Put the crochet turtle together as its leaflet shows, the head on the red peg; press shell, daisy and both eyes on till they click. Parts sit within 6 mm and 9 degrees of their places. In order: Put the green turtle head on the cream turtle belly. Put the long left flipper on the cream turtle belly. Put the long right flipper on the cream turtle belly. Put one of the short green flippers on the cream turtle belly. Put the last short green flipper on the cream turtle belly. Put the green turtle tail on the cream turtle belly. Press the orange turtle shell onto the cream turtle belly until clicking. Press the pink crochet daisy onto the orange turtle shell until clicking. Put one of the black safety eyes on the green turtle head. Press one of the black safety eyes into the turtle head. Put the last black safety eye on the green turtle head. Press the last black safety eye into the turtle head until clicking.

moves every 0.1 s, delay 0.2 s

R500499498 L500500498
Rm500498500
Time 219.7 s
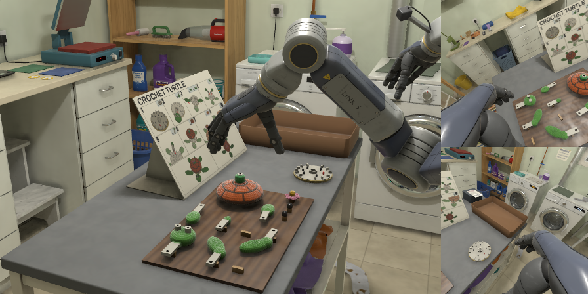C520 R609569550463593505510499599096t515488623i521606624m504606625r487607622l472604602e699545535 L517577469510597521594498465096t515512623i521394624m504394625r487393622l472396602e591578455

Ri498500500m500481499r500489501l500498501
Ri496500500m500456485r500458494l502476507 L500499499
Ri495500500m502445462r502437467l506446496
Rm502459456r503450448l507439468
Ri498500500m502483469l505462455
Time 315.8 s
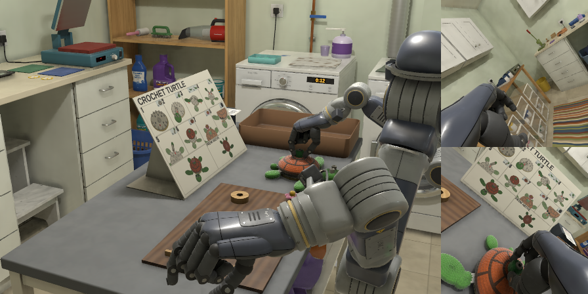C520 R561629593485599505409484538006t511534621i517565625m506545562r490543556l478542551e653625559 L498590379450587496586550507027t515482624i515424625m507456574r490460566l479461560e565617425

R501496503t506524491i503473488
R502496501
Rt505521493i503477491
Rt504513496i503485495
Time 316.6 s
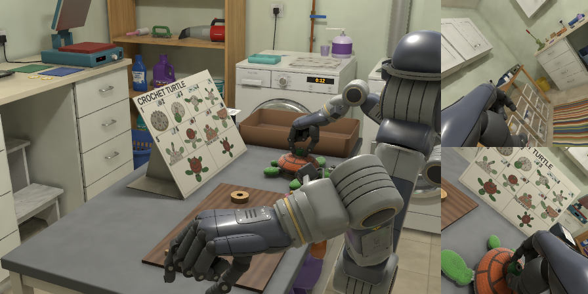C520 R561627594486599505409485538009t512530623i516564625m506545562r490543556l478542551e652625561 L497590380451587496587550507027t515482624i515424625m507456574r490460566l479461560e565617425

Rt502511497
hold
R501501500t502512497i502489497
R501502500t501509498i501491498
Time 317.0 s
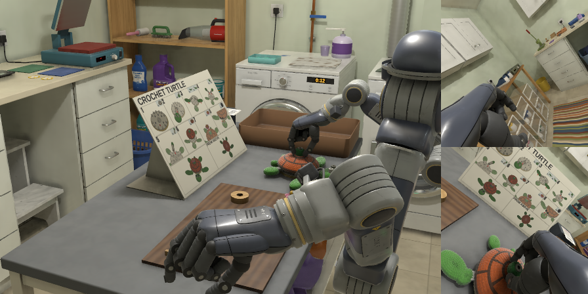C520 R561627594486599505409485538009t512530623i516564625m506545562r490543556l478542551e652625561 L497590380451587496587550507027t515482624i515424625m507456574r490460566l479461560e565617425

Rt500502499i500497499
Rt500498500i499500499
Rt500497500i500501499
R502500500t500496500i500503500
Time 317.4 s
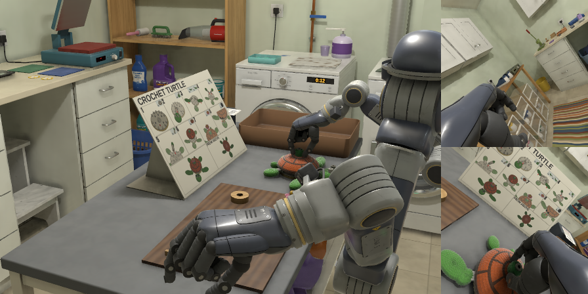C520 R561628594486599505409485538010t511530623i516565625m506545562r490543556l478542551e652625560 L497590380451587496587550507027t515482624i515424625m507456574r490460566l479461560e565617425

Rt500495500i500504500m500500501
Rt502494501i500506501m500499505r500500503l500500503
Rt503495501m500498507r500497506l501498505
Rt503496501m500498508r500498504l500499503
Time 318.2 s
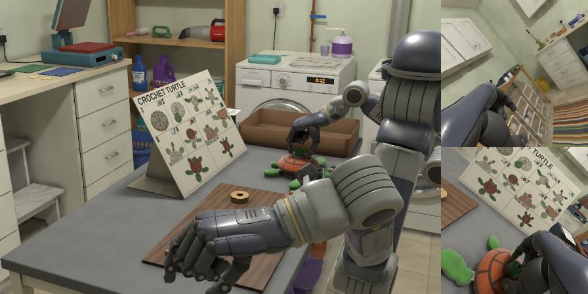C520 R561628594485599505409485538022t515521624i516573626m506543572r490540563l478540556e652625560 L497590380451587496587550507027t515482624i515424625m507456574r490460566l479461560e565617425

hold
R501498500l500500501
R501490500
R501481499t500505500i499495499
R500478494501498502500
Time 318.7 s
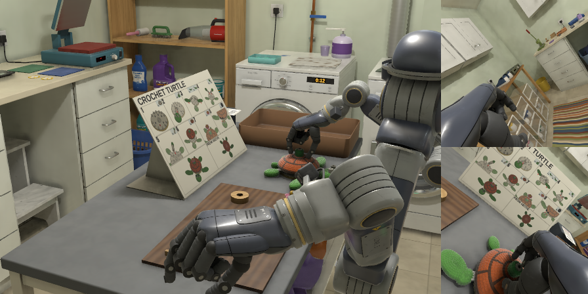C520 R561628594485599505409485538023t515521624i516573626m506544574r490540566l479539559e652625560 L497590380451587496587550507027t515482624i515424625m507456574r490460566l479461560e565617425

R499480487503496503500t500501500i499498500
R497488473504492505500t501506499i501493499m500500499r500500499l500500499
R494495461505489506500t500499500i501500500m499500500r500500501l501500500
R492500455504487504500t501510498i501490498m500500499r500500499l500500499e506505483
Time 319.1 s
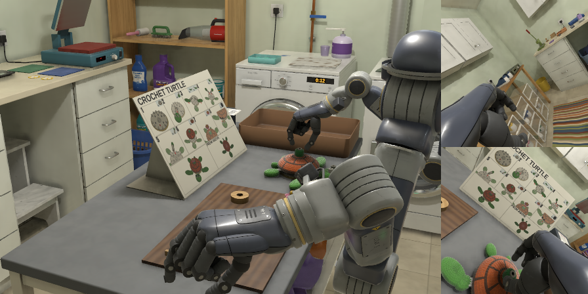C520 R560620592483598507408482535017t515525624i515569625m506544574r490540566l479539560e650624564 L497590380451587496587550507027t515482624i515424625m507456574r490460566l479461560e565617425

R491502454502486502500t500498501i499502501m500500501r500500501l500500501e503502492
R491504454500485500500t500507499i500494499m500500499r500501499l500500499e498501497
R491504454499485498500t499496501i499505501m500500501r500500501l500500501
R491505455499486496500
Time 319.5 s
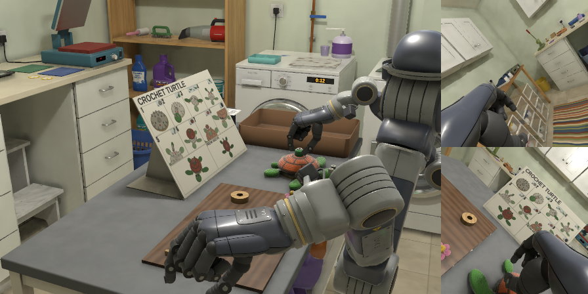C520 R557619573476597508405475517008t516530623i516563624m506543574r490540565l479539559e652626557 L497590380451587496587550507027t515482624i515424625m507456574r490460566l479461560e565617425

R491506458499487494500
R491507464498488491500
R493508472498491489500
R496510483498494491500
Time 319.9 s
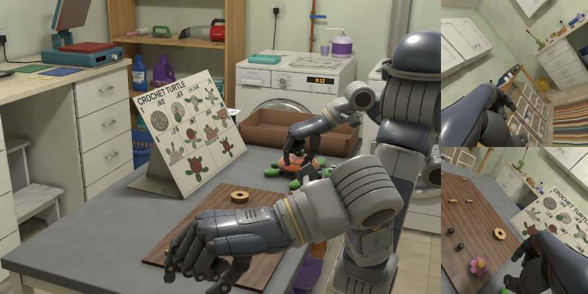C520 R552621553481598503402481496014t515527624i515567625m506544575r490540566l478539560e647625561 L497590380451587496587550507027t515482624i515424625m507456574r490460566l479461560e565617425

R499511492499497495500
R501507497
hold
hold
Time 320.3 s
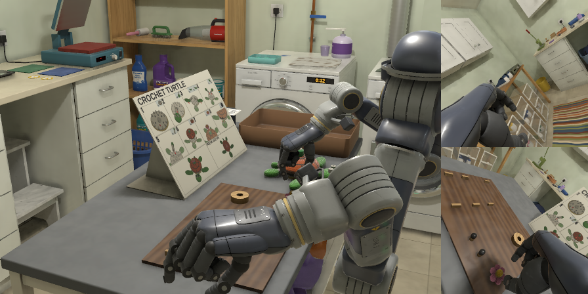C520 R550626545493600499401493487014t514526624i515568625m506544575r490540566l478539560e640622567 L497590380451587496587550507027t515482624i515424625m507456574r490460566l479461560e565617425

R501500501
R501502501
R501507501
R501512501
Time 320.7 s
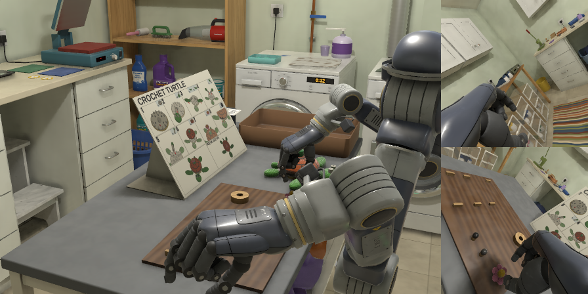C520 R550627545493600499401493486014t514526624i515568625m506544575r490540566l478539560e640622567 L497590380451587496587550507027t515482624i515424625m507456574r490460566l479461560e565617425

R501514501
R501514501t500501500i500499500
R501512500t501506499i501495499m500500499r500500499l501500499
R501510500t500503500i500497500
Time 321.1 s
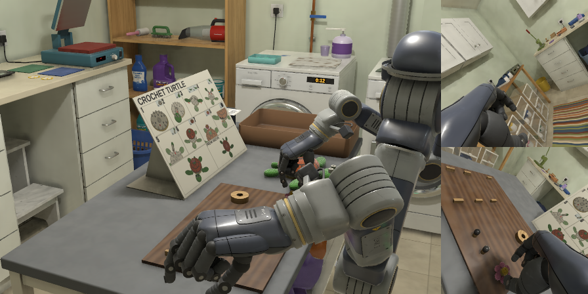C520 R550631545493600499401493486014t514526624i515568625m506544575r490540566l478539560e643623564 L497590380451587496587550507027t515482624i515424625m507456574r490460566l479461560e565617425

Rt501506499i501495499
Rt500498500i499501500
Rt500505499i500495499
Rt501509498i501491498m500500497r500500497l500500497
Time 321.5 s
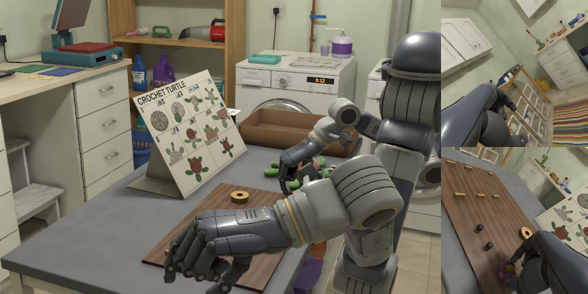C520 R550635545493600499401493487008t515530624i516564625m506543574r490540566l479539559e645624561 L497590380451587496587550507027t515482624i515424625m507456574r490460566l479461560e565617425

Rt501514496i502486496
Rt501513496i502488496m500500497r500500497
Rt501513496i502487496m500500497r500500497l501500498
R502495500m500500497l501501498
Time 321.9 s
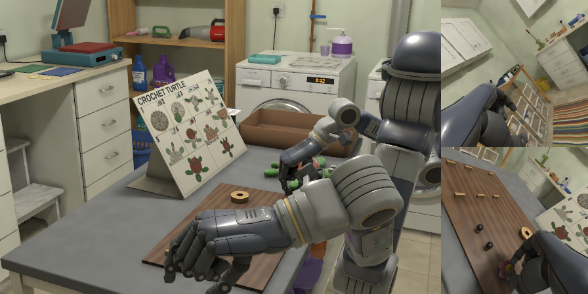C520 R550635545493600499401493487003t515534623i516560624m507544571r490540563l479539557e645624561 L497590380451587496587550507027t515482624i515424625m507456574r490460566l479461560e565617425

R502487500t501514496m500500497r500500497l500501498
R501482500i502487495m500500497r500500497l500500498
R501481501t502515495m500500497l500500498e490493515
R501486501
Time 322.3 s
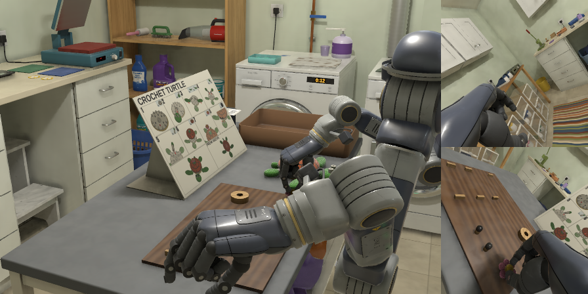C520 R550633545493600499401493486002t515534623i516559625m507544568r491540560l479540554e644624562 L497590380451587496587550507027t515482624i515424625m507456574r490460566l479461560e565617425

Ri502486495m500500497r499501499l500501498
hold
hold
R504495509500504505500m500501499r500501499l500501499
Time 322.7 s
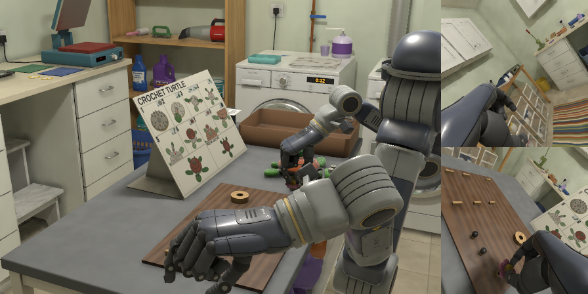C520 R550627545493600499401493486002t515534623i516559624m507544565r490540558l479540552e641622567 L497590380451587496587550507027t515482624i515424625m507456574r490460566l479461560e565617425

R506491519501507509500
R508488527501510510500
R509486533501513510500r500502499
R509485538501515508500
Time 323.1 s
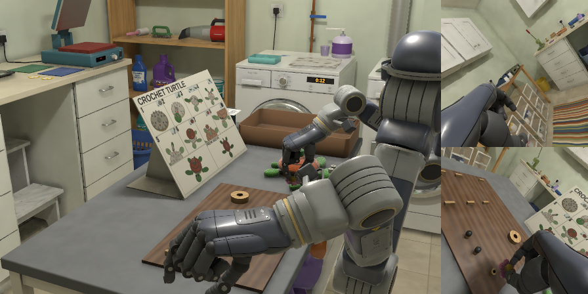C520 R551626549487599500401487492002t515535623i516560625m507545563r490541557l478542551e645624563 L497590380451587496587550507027t515482624i515424625m507456574r490460566l479461560e565617425

R509485541501516505500
R509485543500516503500
R509485544499517501500
R509486544498517499500
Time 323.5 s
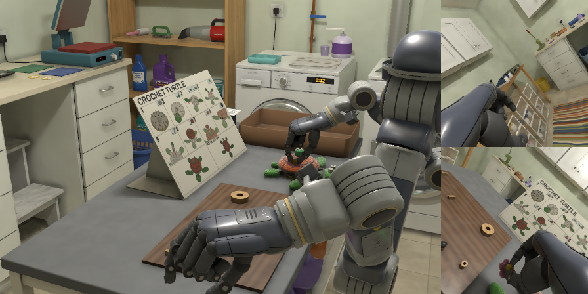C520 R554619565476597505404475512003t515535623i516560625m507545563r490543556l478542551e651626558 L497590380451587496587550507027t515482624i515424625m507456574r490460566l479461560e565617425

R508488543498516497500
R507490540497515495500e489487531
R506491536496514493500
R506494531495512491500
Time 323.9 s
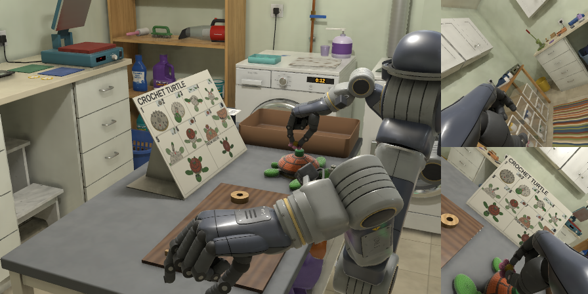C520 R557614584479597509410477536003t515535623i516560625m507545563r490543556l478542551e648623565 L497590380451587496587550507027t515482624i515424625m507456574r490460566l479461560e565617425

R504497525494509491500
R503503515496506494500
R502508507498503497500
R502507502
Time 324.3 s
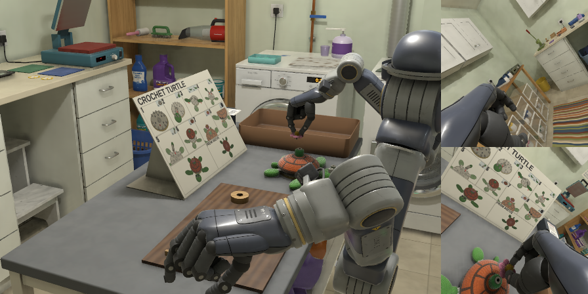C520 R559611598492600504416491553003t515535623i516560625m507545563r490543556l478542551e641616578 L497590380451587496587550507027t515482624i515424625m507456574r490460566l479461560e565617425

hold
hold
hold
R504503496501499500500
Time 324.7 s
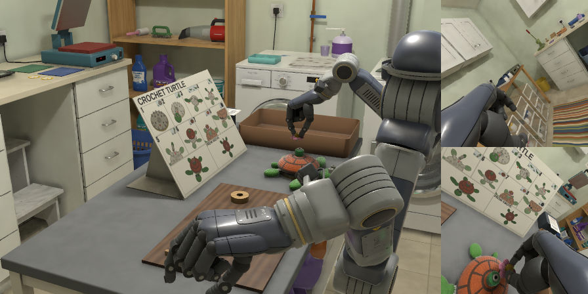C520 R560614600495600502417495556003t515535623i516560625m507545563r490543556l478542551e641616578 L497590380451587496587550507027t515482624i515424625m507456574r490460566l479461560e565617425

R506506492502498500500
R506508493502498500500
R504507495501498500500
R502506498
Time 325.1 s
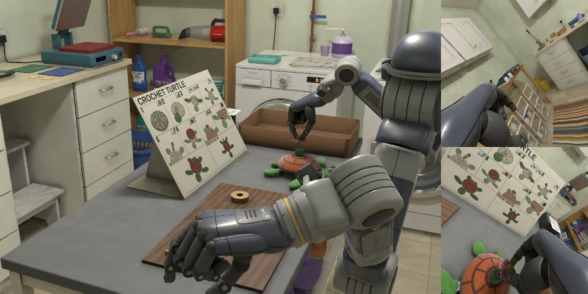C520 R561616598495600504416494554003t515535623i516560625m507545563r490543556l478542551e643618576 L497590380451587496587550507027t515482624i515424625m507456574r490460566l479461560e565617425

R502505500
R502505500
R501505500
R501503500
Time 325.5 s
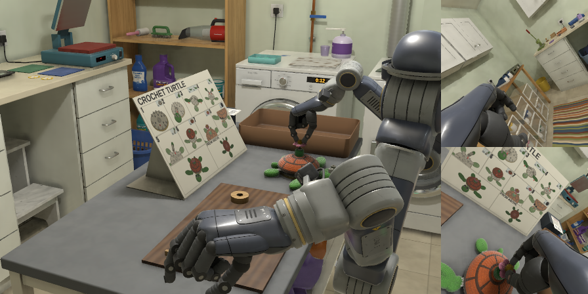C520 R561618597495600504415494553003t515535623i516560625m507545563r490543556l478542551e645619573 L497590380451587496587550507027t515482624i515424625m507456574r490460566l479461560e565617425

hold
hold
R501505500t503516495i503485495
R501511500t503517494i503484494
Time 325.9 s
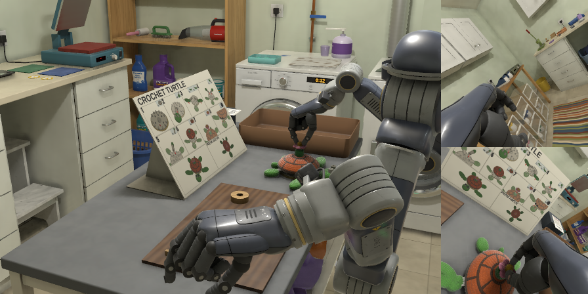C520 R561620597495600504415494553003t515535623i516560625m507545563r490543556l478542551e645620572 L497590380451587496587550507027t515482624i515424625m507456574r490460566l479461560e565617425

R501513500i503483494
R501516500
R500516501
R500516501499500499500
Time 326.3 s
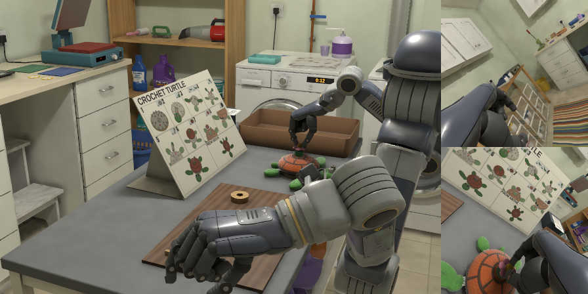C520 R562621597494600505416492553002t515535623i516560625m507545563r490543556l478542551e646621570 L497590379450587496586550507027t515482624i515424625m507456574r490460566l479461560e565617425

hold
hold
R500509501
R500502501
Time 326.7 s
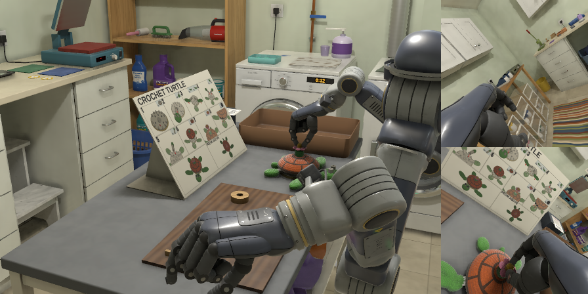C520 R562621597493600505416491553002t515536623i516560625m507545563r490543556l478542551e647621570 L497590379450587496586550507027t515482624i515424625m507456574r490460566l479461560e565617425

R500498501
R501496500
R501496499t501518494
hold
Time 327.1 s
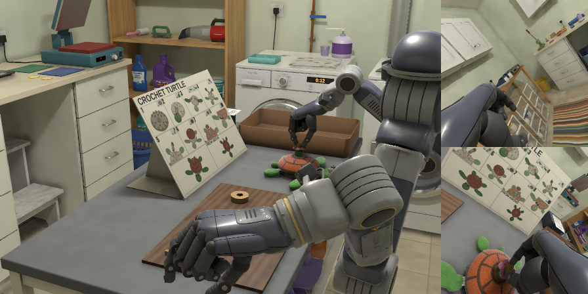C520 R561621597495600504415494553002t516535623i516559625m507545563r490543556l478542551e646621571 L497590380451587496587550507027t515482624i515424625m507456574r490460566l479461560e565617425

hold
hold
R501500500
R502501500t502514495i502487495
